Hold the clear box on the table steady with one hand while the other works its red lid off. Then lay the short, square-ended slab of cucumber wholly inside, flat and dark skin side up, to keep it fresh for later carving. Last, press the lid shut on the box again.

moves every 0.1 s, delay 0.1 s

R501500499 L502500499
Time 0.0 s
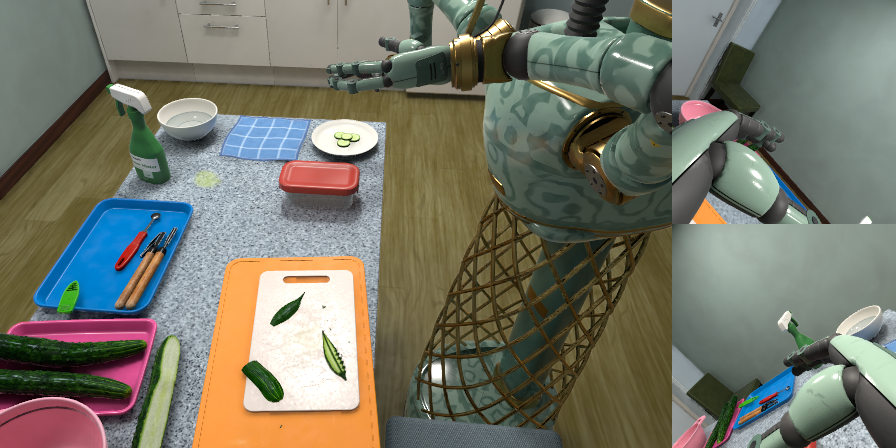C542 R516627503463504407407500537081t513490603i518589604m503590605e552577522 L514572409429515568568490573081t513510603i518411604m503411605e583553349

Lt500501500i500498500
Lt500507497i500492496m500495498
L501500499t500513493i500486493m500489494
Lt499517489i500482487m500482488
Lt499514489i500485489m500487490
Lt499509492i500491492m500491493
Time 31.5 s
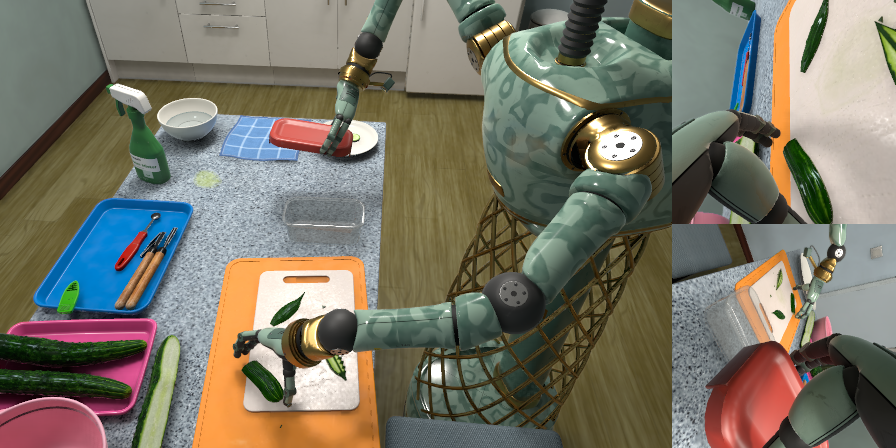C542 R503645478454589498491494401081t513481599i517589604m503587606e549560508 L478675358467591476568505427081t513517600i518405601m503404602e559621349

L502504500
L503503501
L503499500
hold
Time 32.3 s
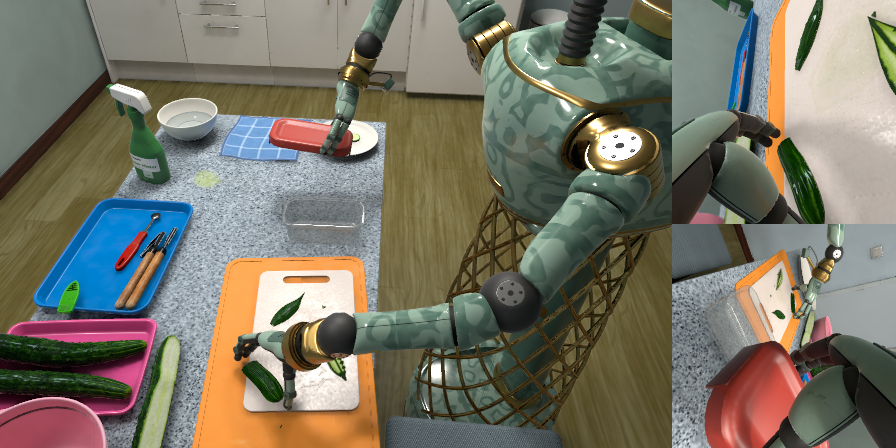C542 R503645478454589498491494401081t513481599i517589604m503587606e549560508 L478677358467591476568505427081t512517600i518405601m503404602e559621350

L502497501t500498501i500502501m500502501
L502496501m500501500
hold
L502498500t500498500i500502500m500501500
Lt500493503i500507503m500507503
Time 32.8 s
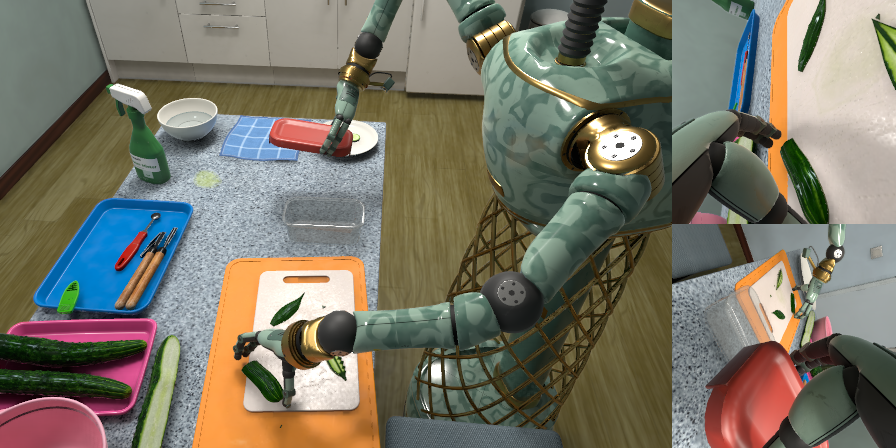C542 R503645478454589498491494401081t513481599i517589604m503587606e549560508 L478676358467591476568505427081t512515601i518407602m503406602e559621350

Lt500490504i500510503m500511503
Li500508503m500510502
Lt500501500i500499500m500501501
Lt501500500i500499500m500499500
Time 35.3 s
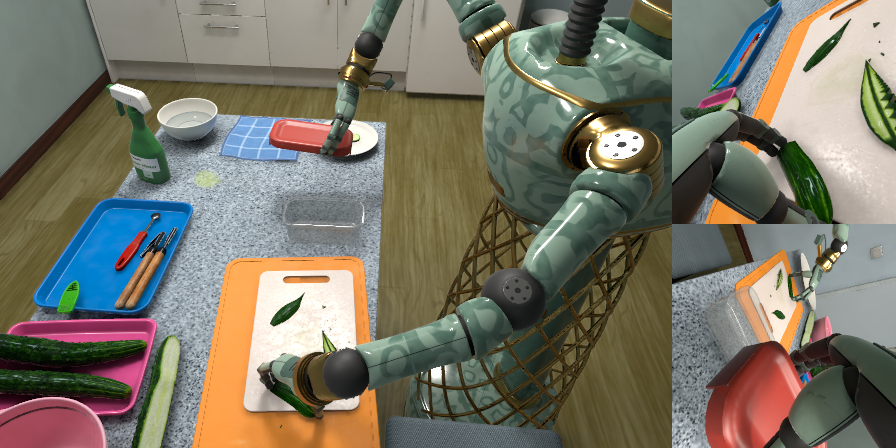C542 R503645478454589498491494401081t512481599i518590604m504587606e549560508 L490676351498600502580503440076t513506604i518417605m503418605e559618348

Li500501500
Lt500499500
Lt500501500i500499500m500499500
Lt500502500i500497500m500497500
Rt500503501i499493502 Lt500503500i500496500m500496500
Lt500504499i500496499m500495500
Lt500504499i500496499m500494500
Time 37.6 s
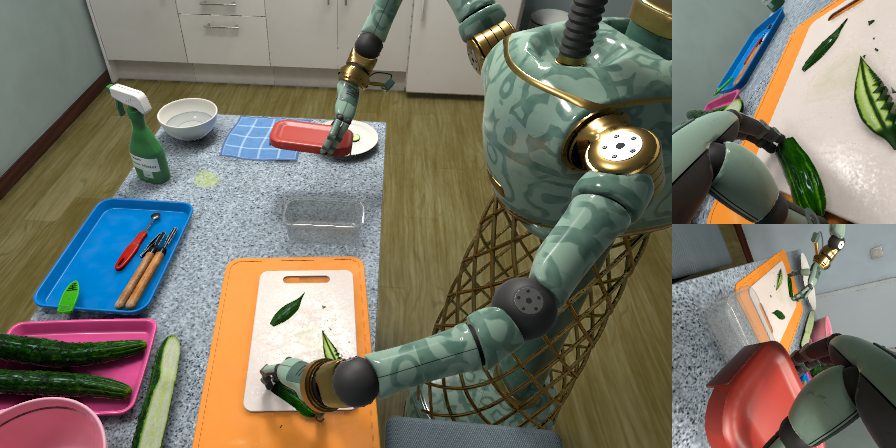C542 R503645478454589498491494401081t513481599i517589604m504587606e549560508 L491677350493600503579508440077t513502604i518413605m503413605e562620346

L502497501i499506502
L502494501
L502490500
L503486501
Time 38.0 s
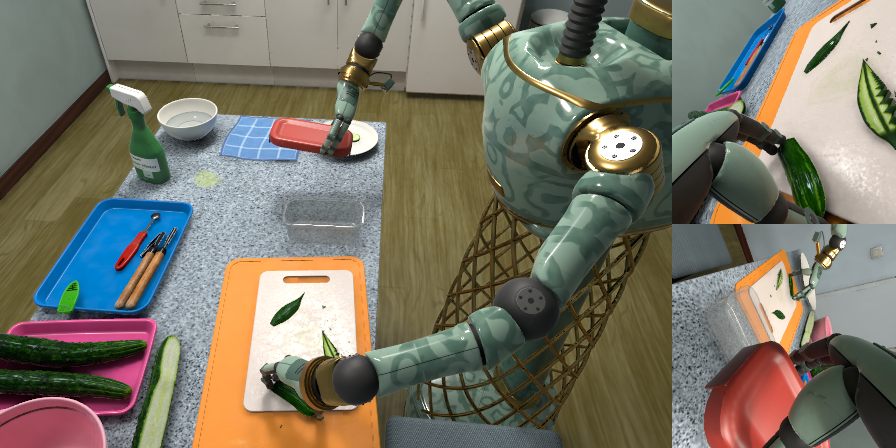C542 R503645478454589498491494401081t513481599i518590604m503587606e549560508 L491674350493600503579508440076t513503604i518414605m503415606e562618345

L503485501m501500500
L503486501
L502491501
hold
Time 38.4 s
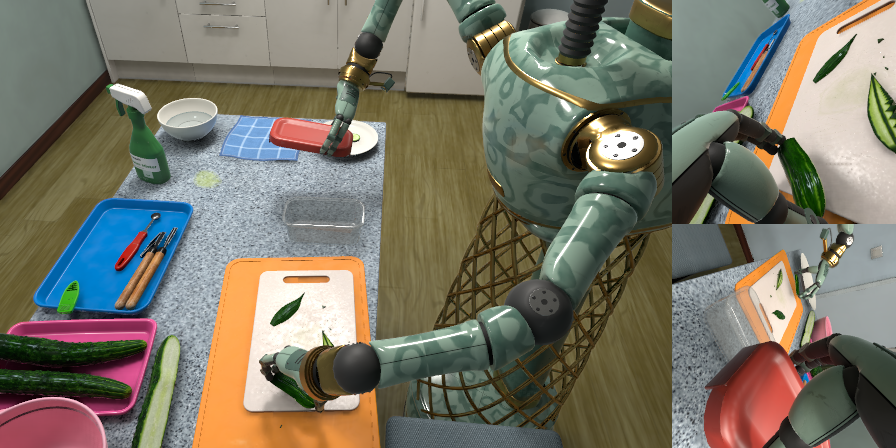C542 R503645478454589498491494401081t513481599i518590604m503587606e549560508 L491669350493600503579508440076t513503604i518414605m504415606e564616342

hold
L502500500
hold
L502499501
L501498506500499500500
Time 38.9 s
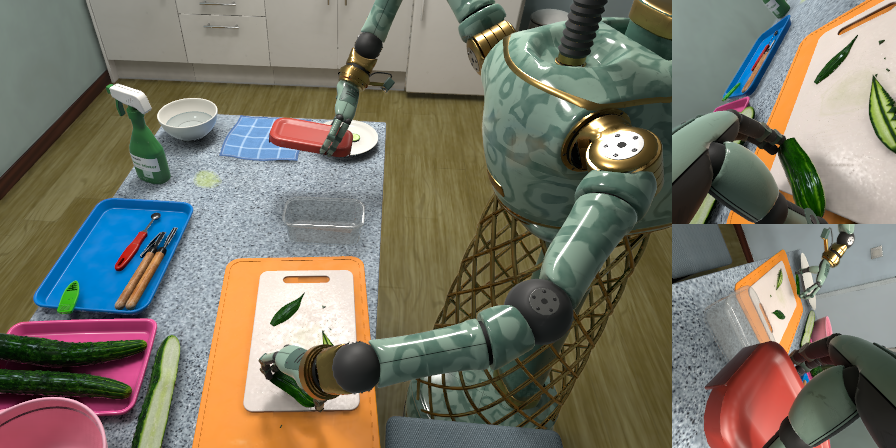C542 R503645478454589498491494401081t513481599i518590604m503587606e549560508 L491669350493600503579508440076t513503604i518414605m504415606e564616342

L500496511
L499494519500498499500e498501502
L497492528500496498500t502493501m499501500e496499503
L497490538500495497500e493496504
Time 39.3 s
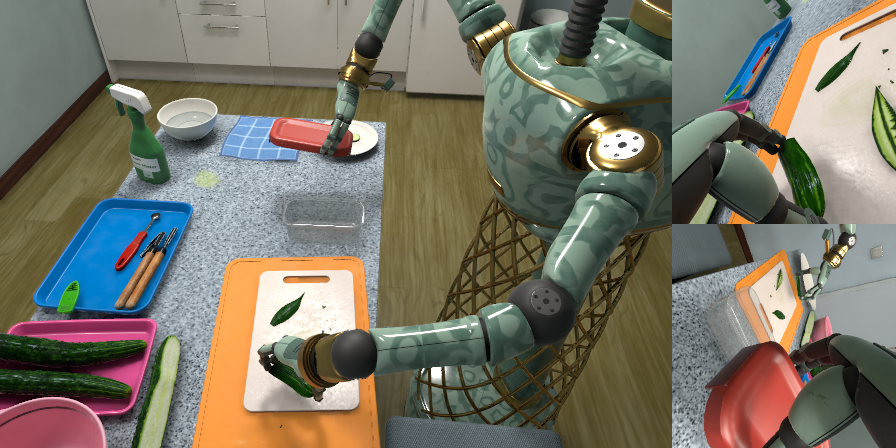C542 R503645478454589499491494401081t513481599i518590604m503587606e549560508 L491668354494600503581507441076t513503604i518414605m504415606e564616342

Ri499493502 L497488545500495496500e490497508
L498487550500494497500
L500488552500493497500
L502488552500492497500
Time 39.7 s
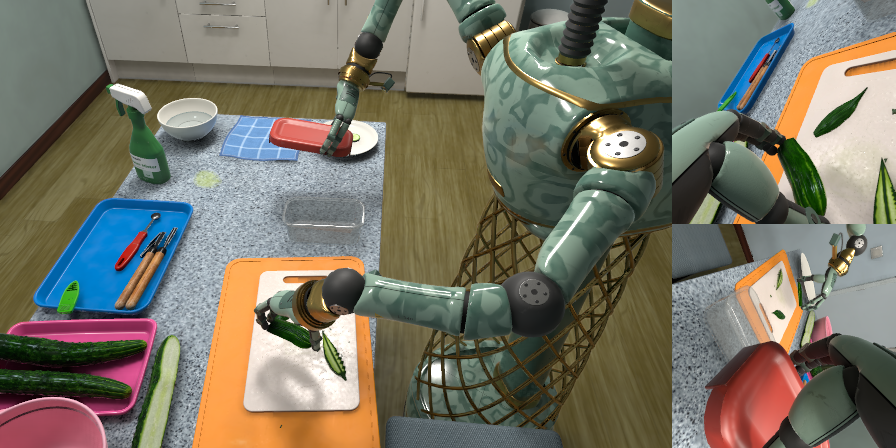C542 R503645478454589499491494401081t513481599i517589604m503587606e549560508 L489663376499600501586502449076t514503604i518414605m503415606e559613345

L504488552500491498500t499493501m501500500e482497519
L505489552501491499500e483501522
L507490551501491500500e482501525
L509492550500490500500e482500528
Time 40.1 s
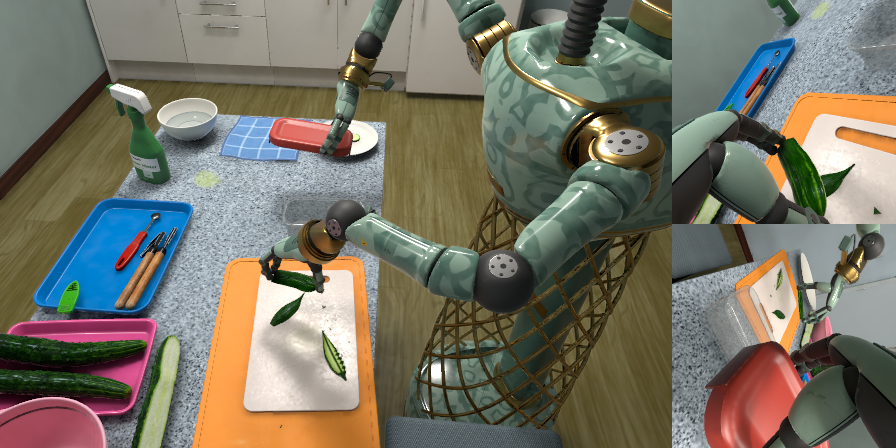C542 R503645478454589498491494401081t513481599i517589604m503587606e549560508 L490658396502600501591499459076t513503604i518414605m503415606e554612351

L511493550500490501500e483501532
L513495551500490501500e485504537
L514498550500490502500
L515502548500490502500
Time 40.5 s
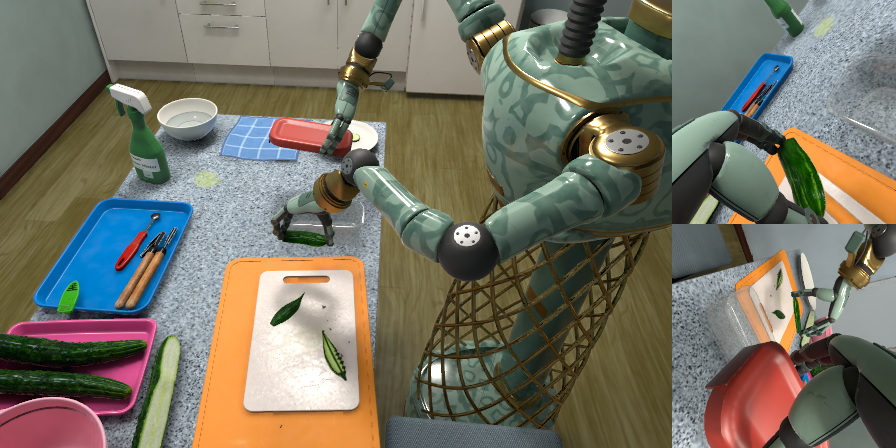C542 R503645478454589499491494401081t513481599i517589604m503587606e549560508 L493655418500600500596500472076t513503604i518414605m503415606e547613364

L516504545500490502500
L515505538500491502500
L512505530500493501500e498497533
L509504520501496501500e498495524
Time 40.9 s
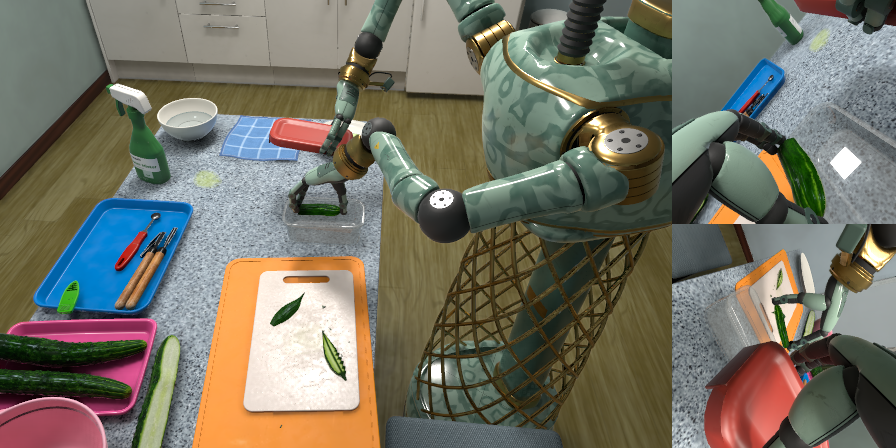C542 R503645478454589498491494401081t513481599i517589604m503587606e549560508 L499657438497600499599502487076t513503604i518414605m503415606e544614382

L506503512501497501500e499495516
Le500498510
L502500500500500500500
L502500499
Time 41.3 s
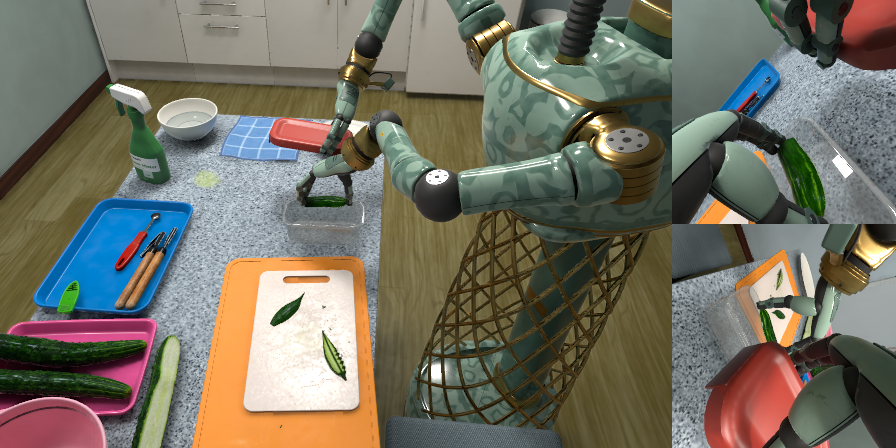C542 R503645478454589498491494401081t513481599i517589604m503587606e549560508 L501658444496600499600503492076t513503604i518414605m503415606e543612388

hold
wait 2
L501500498
Rt498503501m501495501
L501500498
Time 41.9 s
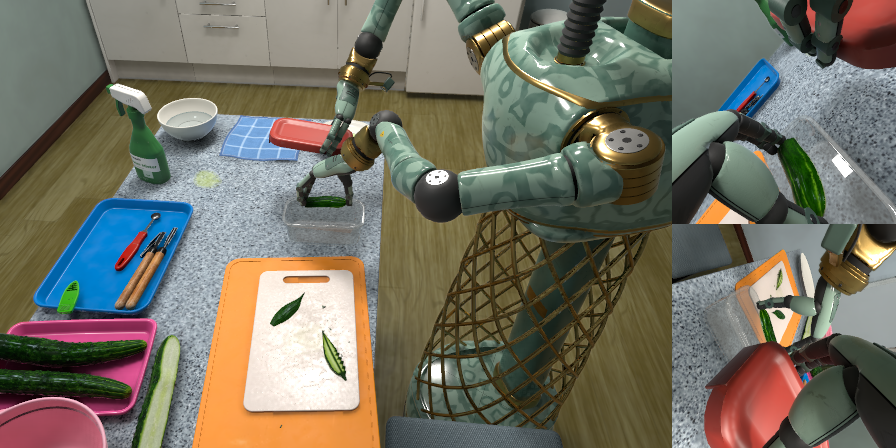C542 R503645478454589498491493401081t513481599i517589604m503587606e549560508 L501659444497600499600503492076t513503604i518414605m503415606e543612388

hold
hold
hold
L502504499
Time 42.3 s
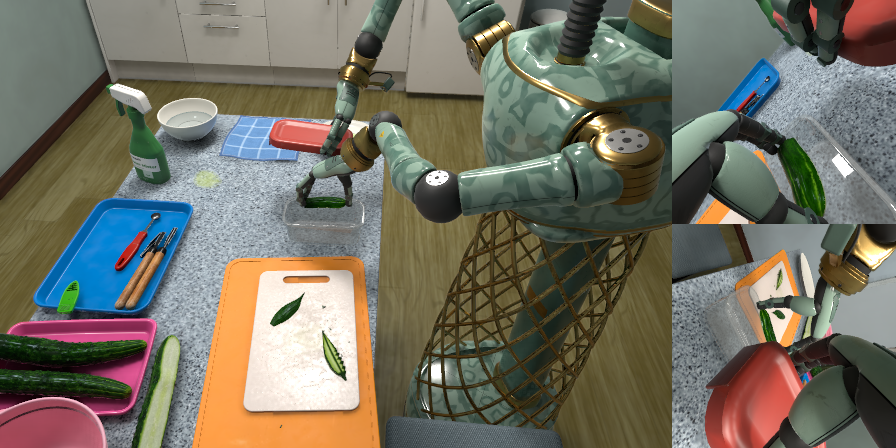C542 R503645478454589498491494401081t512481599i517589604m504587606e549560508 L501659444497600499600503492076t513503604i518414605m503415606e543612388

L502510499
L501518499
L501525499
L501527499e503507508
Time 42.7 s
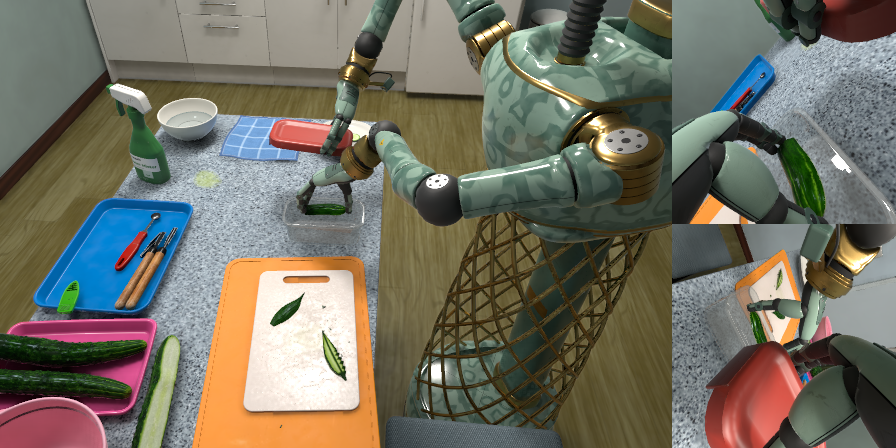C542 R503645478454589498491494401081t512481599i517589604m504587606e549560508 L501665444497600499600503492076t513503604i518414605m503415606e544614389

L501526499
L501520499
L502514499500500499500
L502509499
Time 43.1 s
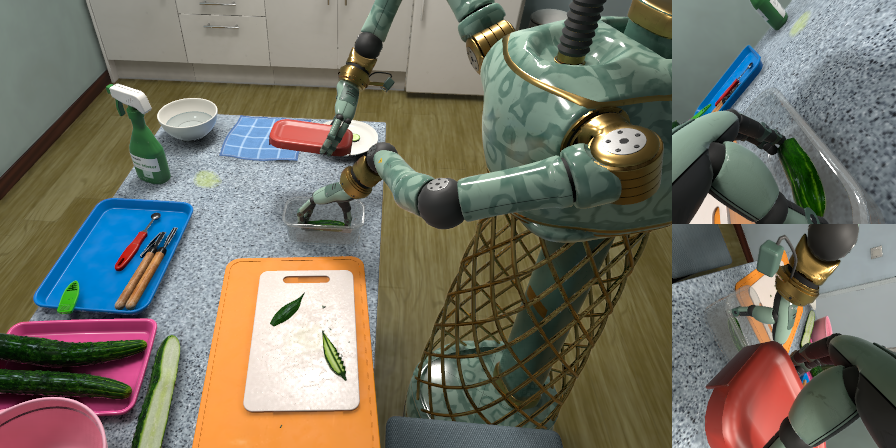C542 R503645478454589498491494401081t512481599i517589604m504587606e549560508 L501675444497600499600503492076t513503604i518414605m503415606e545617391

L502505499t500495501i500504501
Lt500498500i500501500
Lt500501500i500499500m500499500
Lt500502500i500497499m500497500
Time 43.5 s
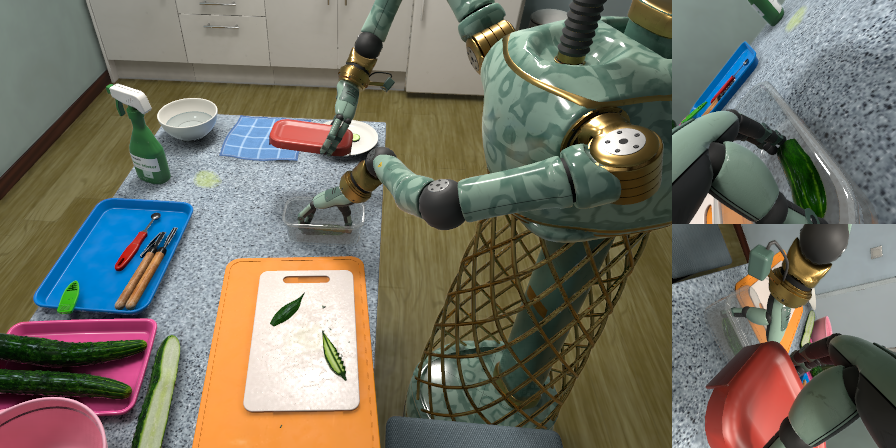C542 R503645478454589498491494401081t512481599i517589604m504587606e549560508 L501677444497600499600502492077t513504604i518414605m503415606e546619392

Lt500503500i500495498m500496500
Rt500503501i500494501 Lt500503500i500495498m500495499
Lt500506498i500494497m500497499
Li500496498
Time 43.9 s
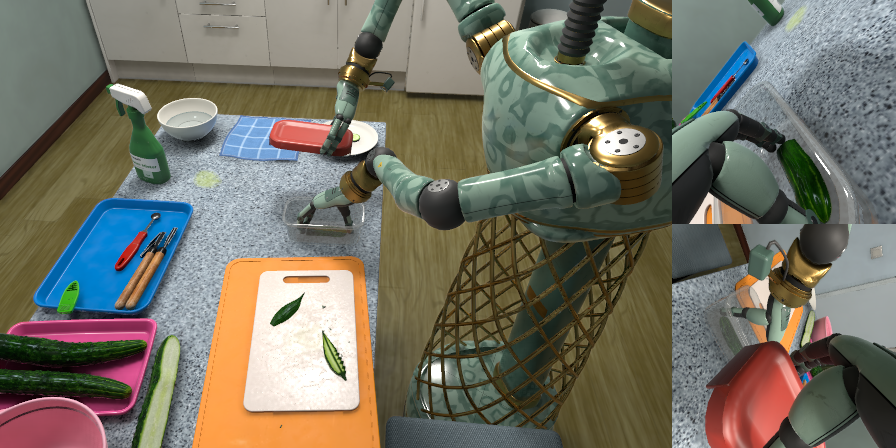C542 R503645478454589498491494401081t513481599i517589604m504587606e549560508 L501677444498600499600502492081t513508604i518412605m503410605e546619392

Lt500503499i500498499
hold
hold
hold
L501494499
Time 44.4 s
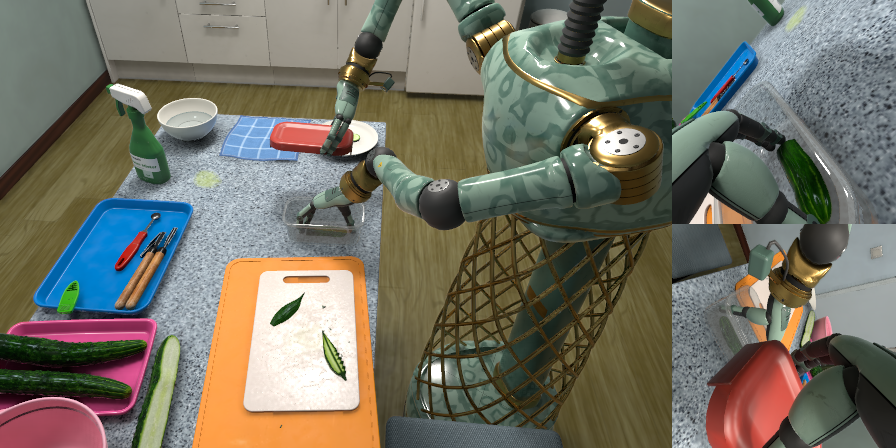C542 R503645478454589498491494401081t513481599i517588604m504587606e549560508 L501677444498600499600502492081t513512603i518413605m503410605e546619392

L501488499
R502500495 L502478499
R503501491 L502470498500500501500
R505502485499499500500 L502467494499501502500e494486493
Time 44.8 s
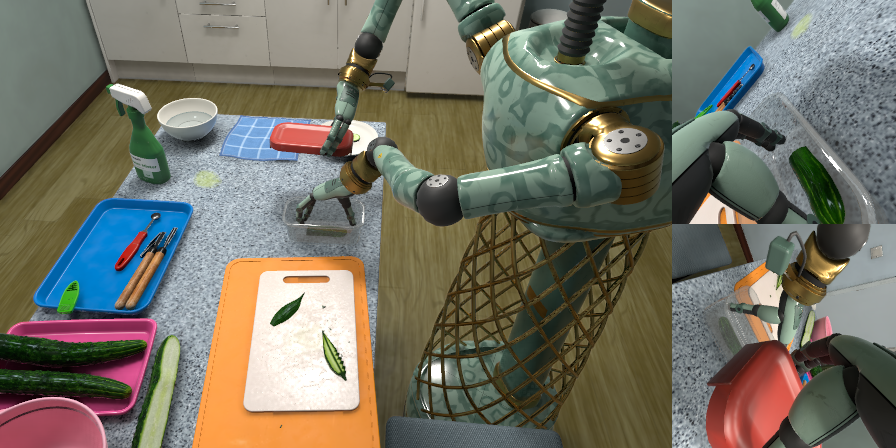C542 R503645477454589498491494401081t513481599i517588604m504587606e549560508 L501670444497600499600503492081t513512603i518413605m503410605e545616390

R506503479498499500500 L502470489498504502500e495487487
R508504473498499500500 L502477479497508504500e496488476
R509505468498498501500e495522516 L502484471495512506500e498490467
R511507466497498501500t499506502i500492503m499491500e485515501 L502491466494513506500
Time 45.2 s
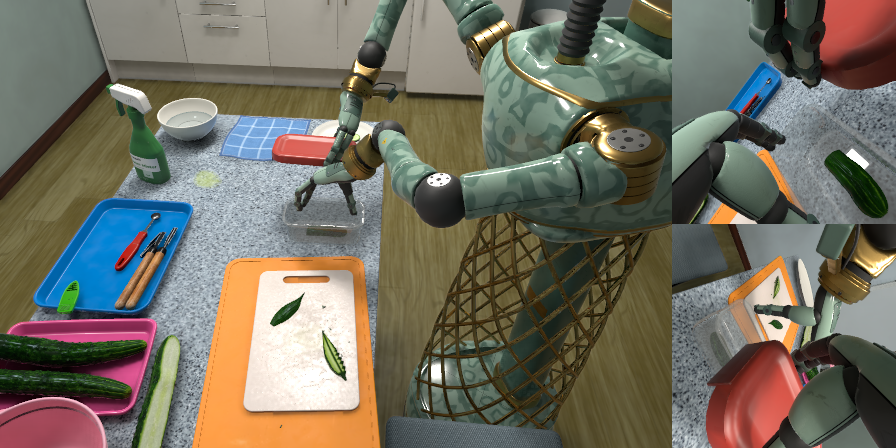C542 R505647467454589496492491401081t513481599i517588604m504587606e549564512 L501658438492600495598507483081t513512603i518413605m503410605e542610383

R512509467497498500500t499508503e474501477 L502495464494514506500
R512512468e469499466 L502496462494515507500
R512514468498499501500 L503495460494515508500
R511514473 L503495460494516508500
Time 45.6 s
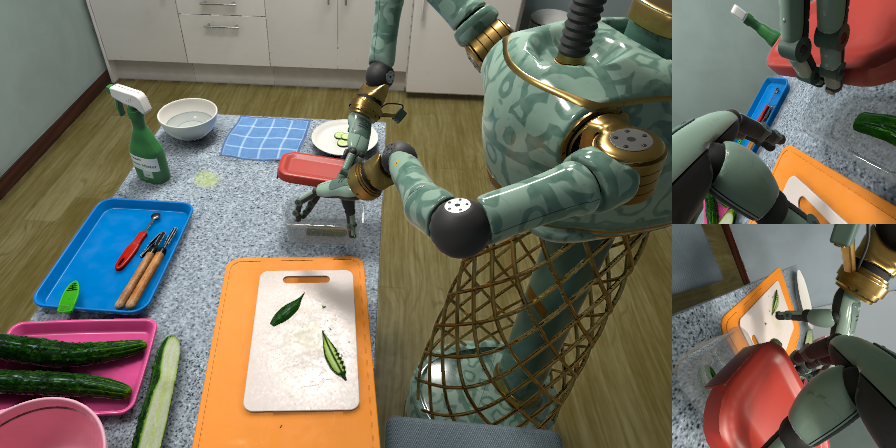C542 R509651453454589492495488401081t513481599i517589604m503587606e539566504 L501656422480597490591515461081t513512603i518413605m503410605e545606365

R509512479 L503495460493516508500
R507509486499500500500 L503495460493516508500
R505506491499499500500 L503495460493516508500
R503503494 L503496459493516508500
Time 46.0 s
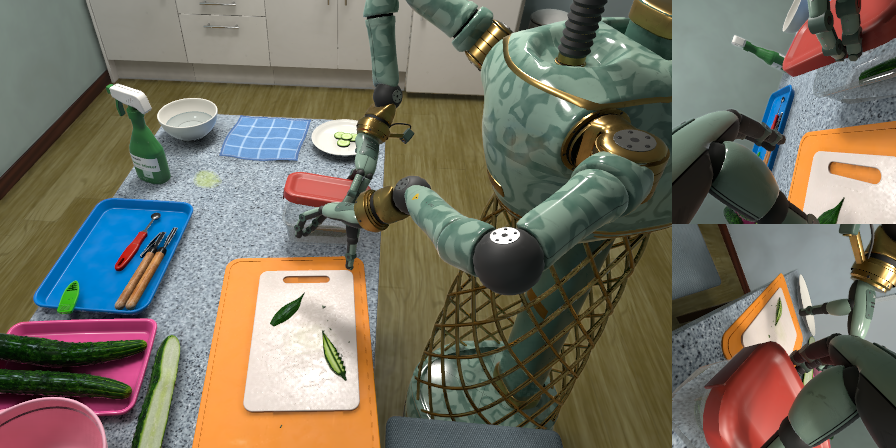C542 R512657445454588490496486401081t513481599i517589604m503587606e530570493 L501653402463592487574521436081t513512603i518413605m503410605e557600344

L503496459493516508500
R501500500 L503496459493516507500e530491477
L503496459493516507500e529493481
Re500501500 L502496462494515507500e523488487
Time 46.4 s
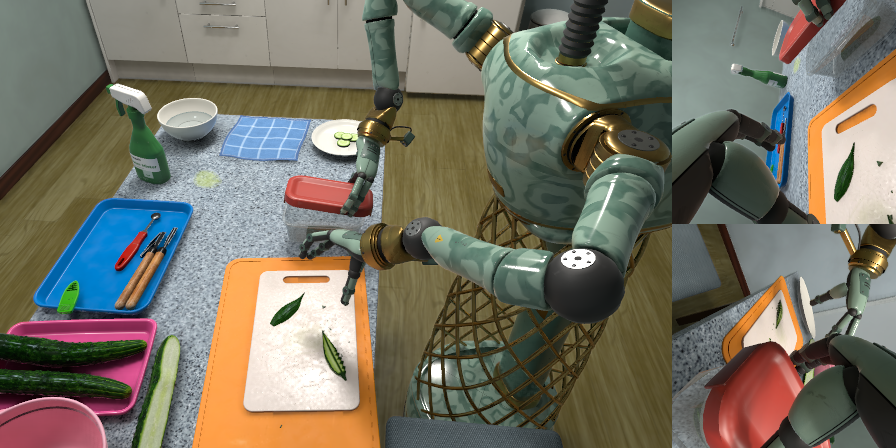C542 R512657444454588490496486401081t513481599i517589604m503587606e530570492 L502651384450586489554521418081t513512603i518413605m503410605e571596333

L502496466495514507500e514481494
L501496474496511506500
Rt497508502i500490503 L500497482496507504500
L501499491497504502500
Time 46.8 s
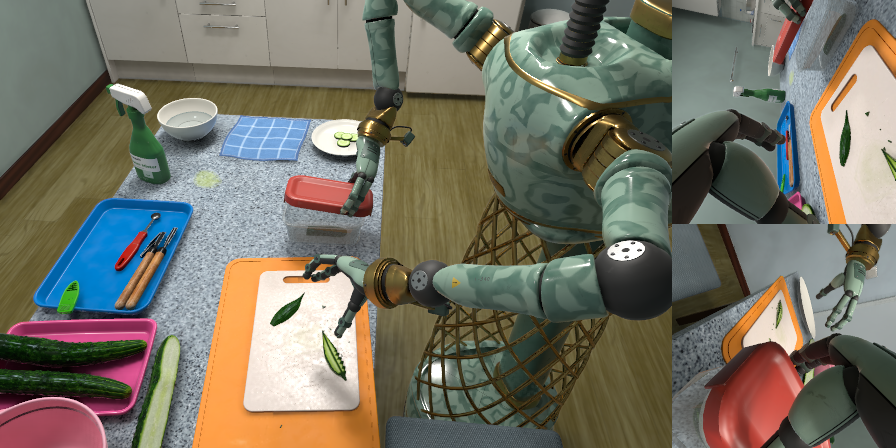C542 R512657444454588490496486401081t513481599i517589604m503587606e529570492 L502650372442581493538520410081t513512603i518413605m503410605e576590331

hold
L501499501500500500500
hold
hold
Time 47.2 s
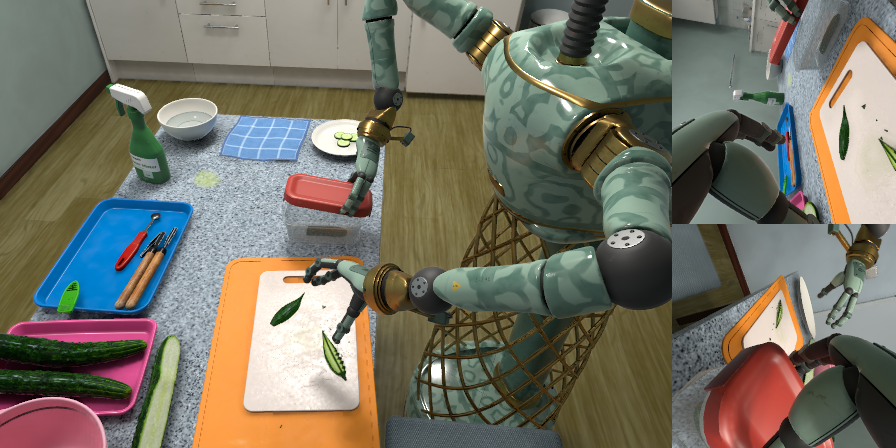C542 R512657444454588490496486401081t512482599i518590604m503587606e529570492 L502649371441580493536519409081t513512603i518413605m503410605e576587332

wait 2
R500500501 L502501503
hold
R501500501
L501499501
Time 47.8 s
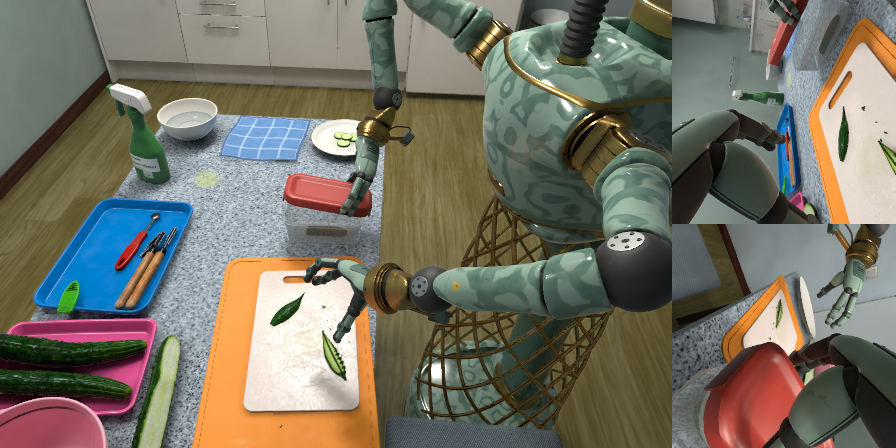C542 R512657444454588490496486401081t512482599i518590604m503587606e530570492 L502649371441580493536519409081t513512603i518413605m503410605e576588332

hold
R501501500499500499500t499510503i499487503m501490500
R500505500498500496500t499511504i499486504m501489501
R500508501498500495500t499512504
R500508501m500489500
R501507501500500499500m500490500
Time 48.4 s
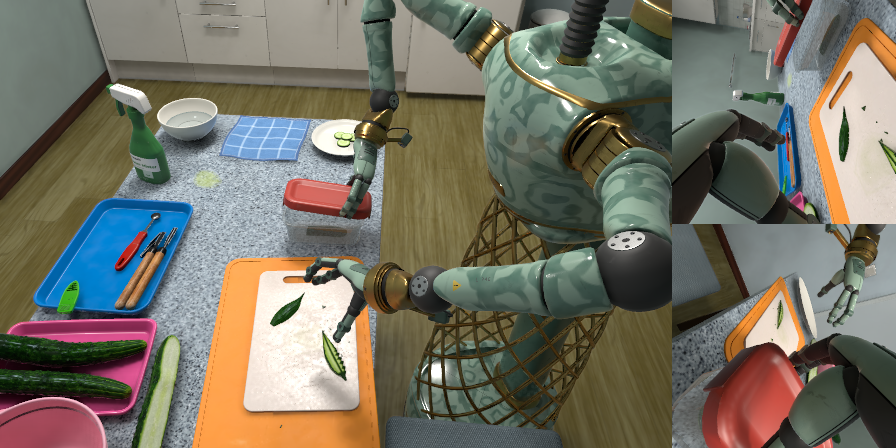C542 R512659444458590488495485401081t512481599i517589604m504586606e529573494 L502649371441580493536519409081t513512603i518413605m503410605e576588332

R501506501
R500504500
R499501500
R497500501
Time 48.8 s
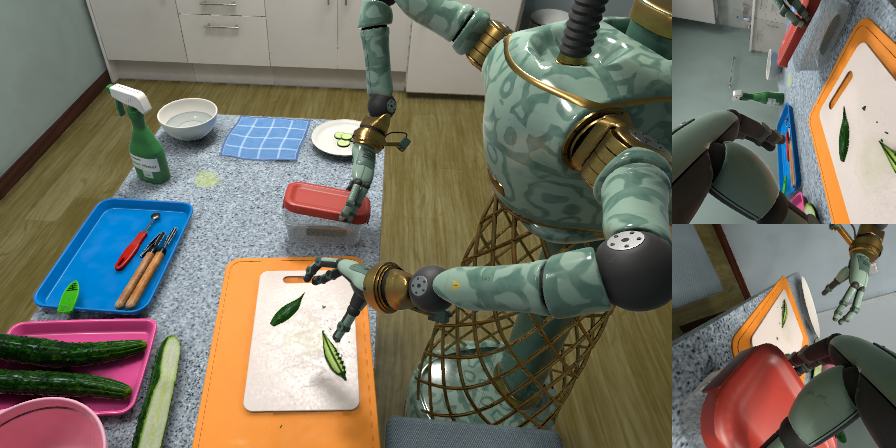C542 R511662444459590488495485401081t513481600i517589604m503587606e528575494 L502649371441580493536519409081t513512603i518413605m503410605e576588332

R496500501500500499500
R496501501500500497500
R496501501499500495500
R497502501499501493500
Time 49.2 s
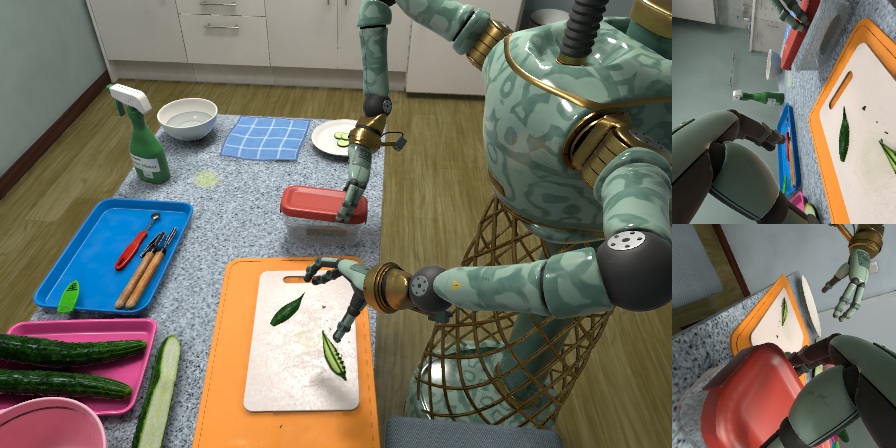C542 R509662444462592488495485401081t513481600i517589604m503587606e529576496 L502649371441580493536519409081t513512603i518413605m503410605e576588332

R497502500500501494500
R497501499500500495500
R499500497
R501500496
